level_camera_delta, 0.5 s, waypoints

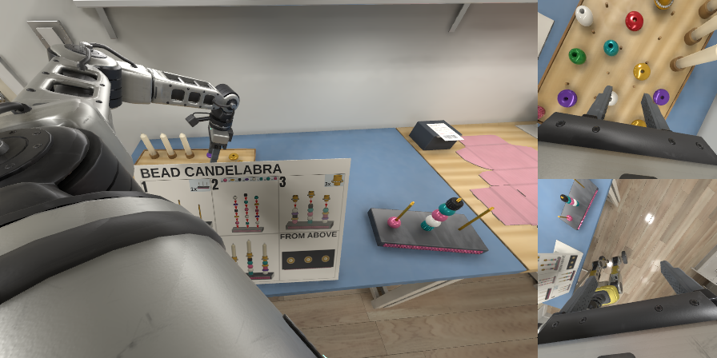R 437 -6 -76, 0 100 0, 72 0 -70, 110. L -196 442 510, -36 93 -10, -28 0 96, 52. Base. Head 44 48. Camera 517, 0 74 67, 100 0 0

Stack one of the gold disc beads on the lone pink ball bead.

R500501499 L438511510500500500500 B500500500 E500500
